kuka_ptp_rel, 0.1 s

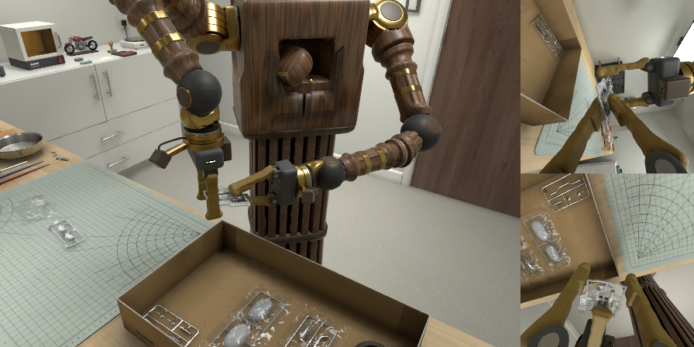R joints 132 32 23 107 -60 -45 -59, 460 -269 149, 1 0 -100, -98 -20 -1, 55. L joints 47 10 102 86 -35 -5 -3, 443 -215 148, 23 -97 0, 9 2 100, 5. Torso joints 488. Camera 1051 -271 538, -86 15 -49, 17 99 0

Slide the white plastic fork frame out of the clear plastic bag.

R: PTP_REL {A1 -0.37, A2 -0.61, A3 0.30, A4 -0.36, A5 0.36, A6 -0.25, A7 0.21}
R: GRIP(49.6)
L: PTP_REL {A1 -0.04, A2 -0.04, A3 0.09, A4 -0.15, A5 0.00, A6 -0.15, A7 -0.02}
L: GRIP(0.0)
